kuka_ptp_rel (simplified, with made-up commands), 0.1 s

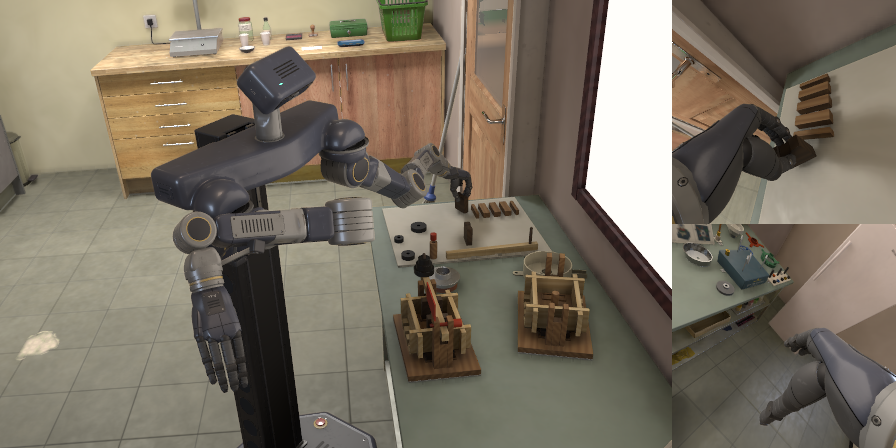R joints -11 106 65 121 -80 -96 -78, 322 -439 1151, 0 0 -100, 85 -53 0, 96, tips 15 -12 123, 21 106 124, 4 106 125, -13 107 122, -28 104 102. L joints 87 59 43 31 -2 -51 -53, 71 869 854, 5 13 -99, -36 -92 -14, 14, tips 15 -32 124, 23 -60 126, 6 -61 125, -10 -40 61, -21 -40 55. Torso joints 609. Base. Camera 1069 -1013 1908, -57 67 -48, 79 62 -7

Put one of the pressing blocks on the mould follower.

L: PTP_REL {A1 -0.45, A2 0.22, A3 -0.26, A4 1.58, A5 -0.26, A6 -1.50, A7 0.72}
L: GRIP(0.0)
L: SET_little({little_x -0.2, little_y -0.1, little_z -1.2})
